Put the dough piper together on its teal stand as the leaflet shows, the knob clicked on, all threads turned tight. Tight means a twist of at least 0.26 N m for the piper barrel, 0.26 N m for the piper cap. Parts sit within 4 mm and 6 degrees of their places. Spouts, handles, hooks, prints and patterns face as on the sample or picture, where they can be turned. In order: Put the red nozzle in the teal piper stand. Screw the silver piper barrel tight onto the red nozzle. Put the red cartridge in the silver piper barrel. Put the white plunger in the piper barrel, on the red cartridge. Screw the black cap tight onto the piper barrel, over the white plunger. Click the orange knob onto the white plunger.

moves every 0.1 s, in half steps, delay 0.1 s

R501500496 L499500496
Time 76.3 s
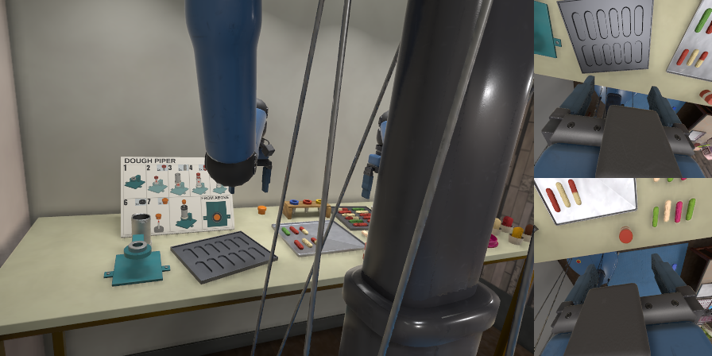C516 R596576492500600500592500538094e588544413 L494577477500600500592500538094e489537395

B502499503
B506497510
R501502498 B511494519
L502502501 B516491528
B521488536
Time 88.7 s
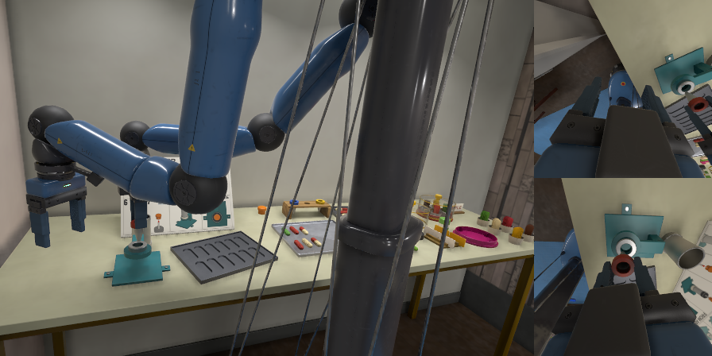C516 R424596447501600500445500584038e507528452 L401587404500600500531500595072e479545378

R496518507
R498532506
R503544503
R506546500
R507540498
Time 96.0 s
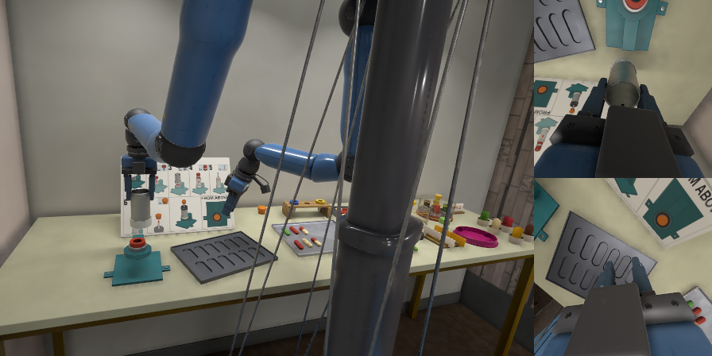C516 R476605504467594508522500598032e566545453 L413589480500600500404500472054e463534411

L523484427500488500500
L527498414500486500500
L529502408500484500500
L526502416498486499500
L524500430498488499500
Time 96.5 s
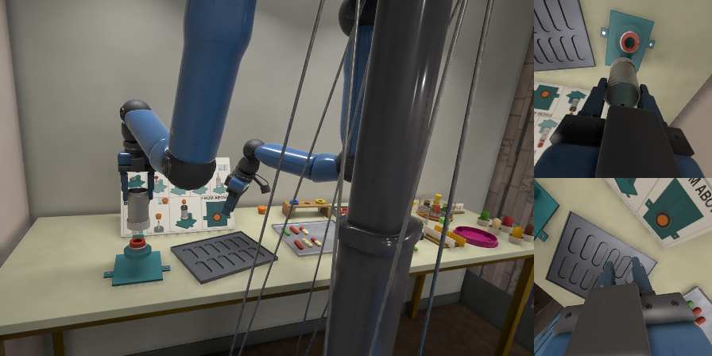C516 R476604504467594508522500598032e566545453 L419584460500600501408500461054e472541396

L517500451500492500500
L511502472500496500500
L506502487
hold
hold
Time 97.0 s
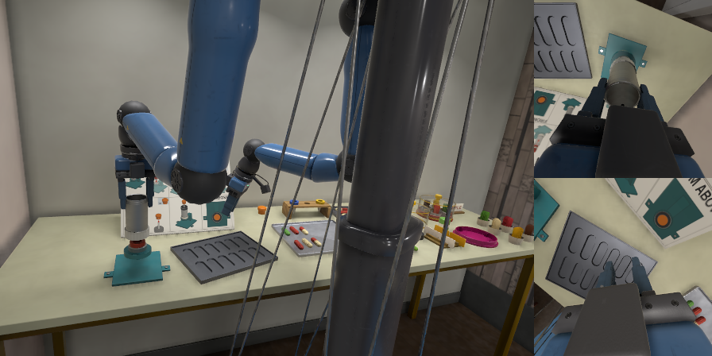C516 R476604504467594508522500598032e566545453 L422584448500600500411500455054e478544388

hold
hold
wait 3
L503510497500498500500
L505522497
L505530497
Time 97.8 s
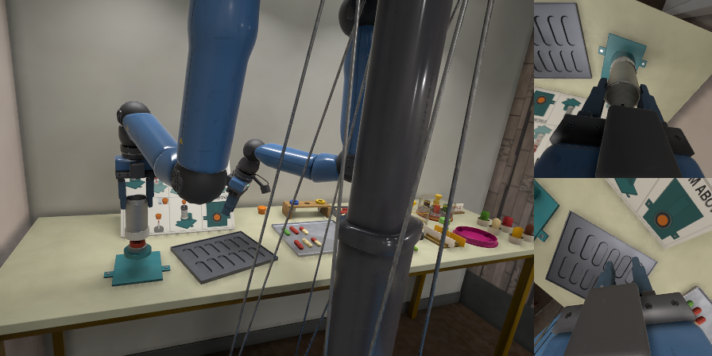C516 R476604504467594508522500598032e566545453 L422585449500600500411500455054e478544388

L503532497
L503528497
L503520497
hold
hold
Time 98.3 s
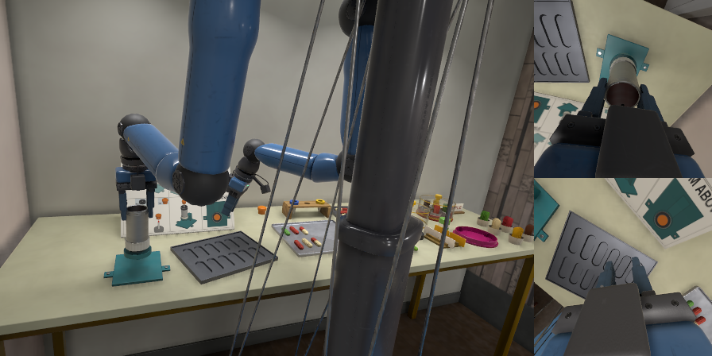C516 R476604504467594508522500598032e566545453 L422591448500600500411500454054e479544387

hold
L503506497500534500500
L503506497500570500500
L503506497500594500500
L501506496500606500500
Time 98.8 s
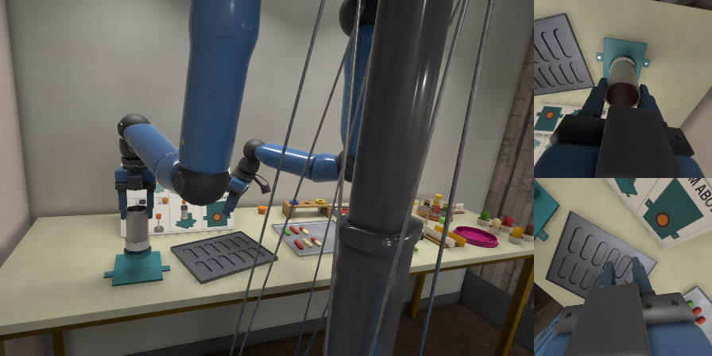C516 R476604504467594508522500598032e566545453 L422592448500600500402500478054e479544387

L501506496500612500500
L501506496500614500500
L501506498500614500500
L501506498500614500500
L501506498500614500500
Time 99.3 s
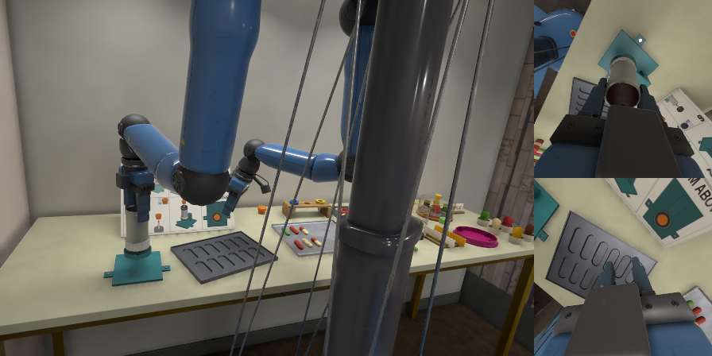C516 R476604504467594508522500598032e566545453 L422592448500600500431500573054e479544387

L501506498500614500500
L501506498500616500500
L501506498500616500500
L501506498500614500500
L501506498500614500500
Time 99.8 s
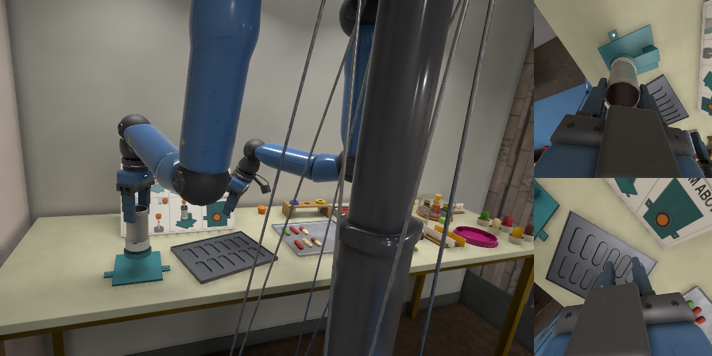C516 R476604504467594508522500598032e566545453 L422592449500600500531500595054e479544387

L501506498500614500500
L501506498500614500500
L501506498500614500500
L501506498500614500500
L503506499500614500500
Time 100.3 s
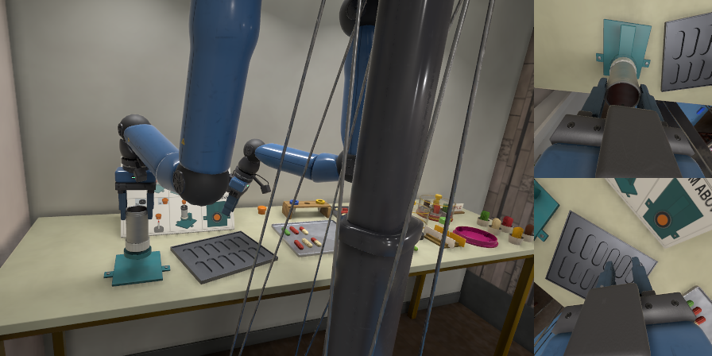C516 R476604504467594508522500598032e566545453 L422592449500600500598500518054e479544387

L503506499500614500500
L503506499500616500500
L503506499500616500500
L503506499500614500500
L503506499500614500500
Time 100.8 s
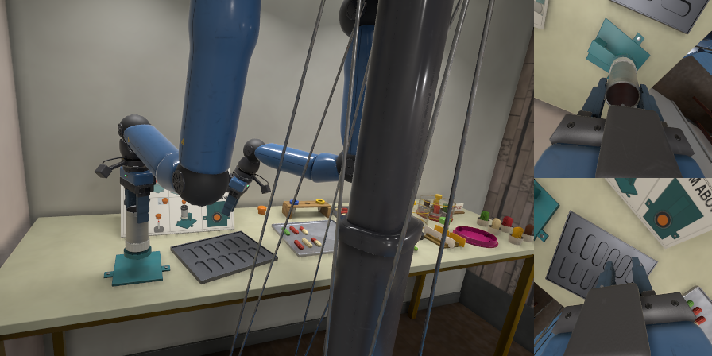C516 R476604503467594508522500598032e566545453 L422592449500600500563500422054e479544387

L503506497500614500500
L503506497500612500500
L503506497500600500500
L503506497500584500500
L503506499500556500500
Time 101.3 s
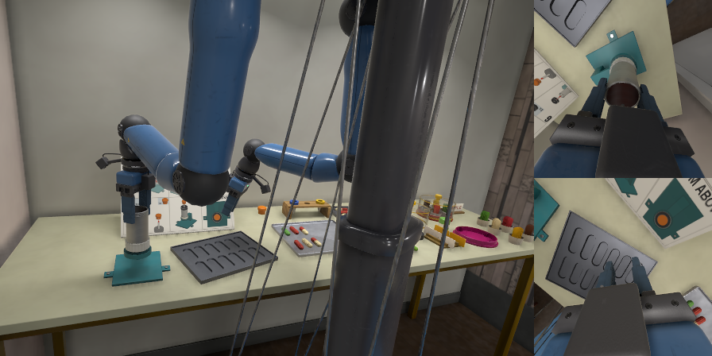C516 R476604504467594508522500598032e566545453 L423592449500600500467500406054e479544387

L503506499500528500500
L503506499500512500500
hold
hold
L501504498500500500511
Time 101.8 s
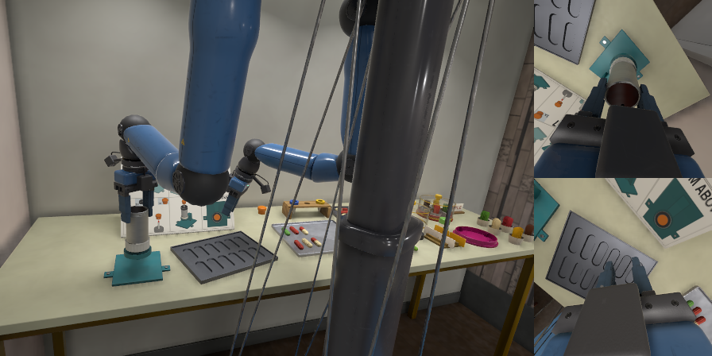C516 R476604504467594508522500598032e566545453 L422592448500600500442500418054e479544387

L501502498
L501500498500498500500
L501500498500490500500
L501500498500464500500
L503502497500434500500
L503502497500408500500
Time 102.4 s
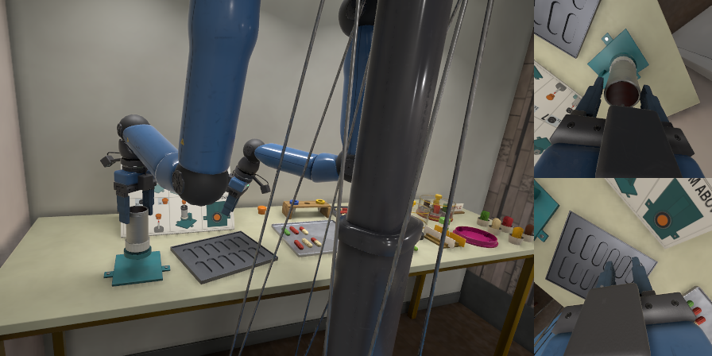C516 R476604504467594508522500598032e566545453 L422592449500600500459500409065e479544387

L503500499500392500500
L503500499500386500500
L503502499500386500500
L503502499500386500500
L503502499500386500500
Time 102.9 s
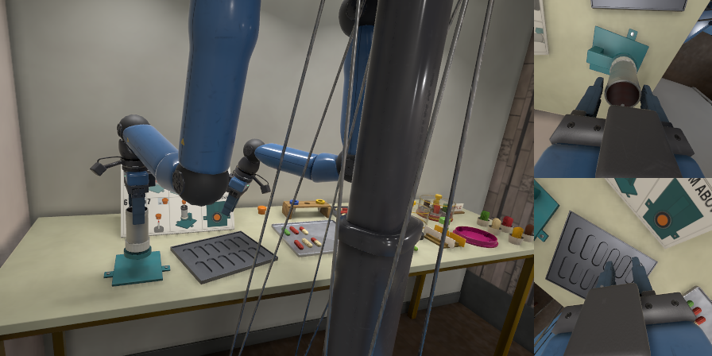C516 R476604504467594508522500598032e566545453 L422592448500600500557500418065e479544387

L503502497500386500500
L503502497500386500500
L503500499500386500500
L503500499500384500500
L503500499500384500500
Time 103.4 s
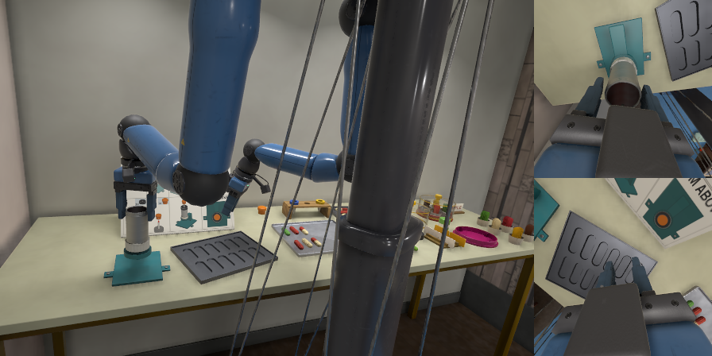C516 R476604504467594508522500598032e566545453 L422592448500600500599500512065e479544386

L503502499500386500500
L503502499500386500500
L503502497500386500500
L503500497500386500500
L503500499500386500500
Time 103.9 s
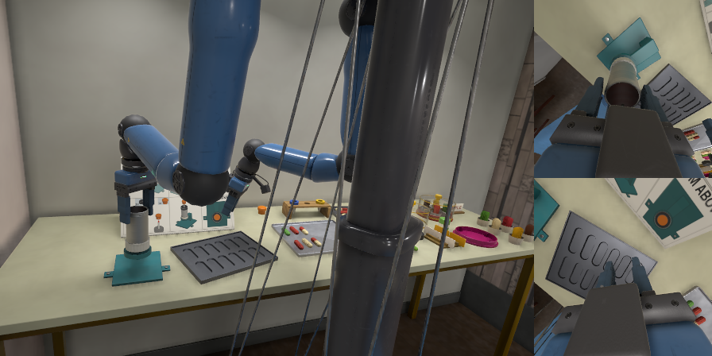C516 R476604504467594508522500598032e566545453 L422592448500600500536500593065e479544387

L501502498500386500500
L501502498500384500500
L503502499500386500500
L503500497502386501500
L503500497502386501500
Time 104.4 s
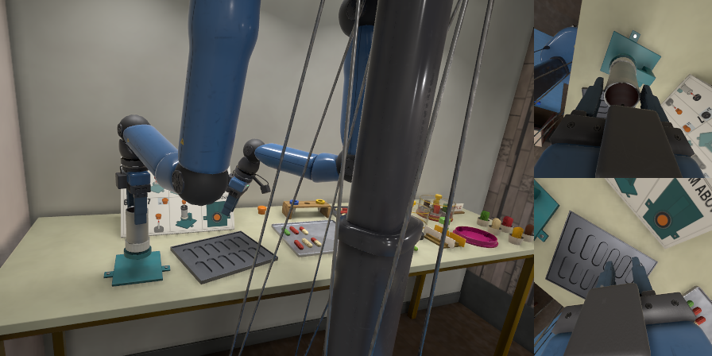C516 R476604504467594508522500598032e566545453 L422592449500600500434501575065e479544387

L503502499500386500500
L503502499500384500500
L503500499500388500483
L503500499500400500500
L503502499500418500500
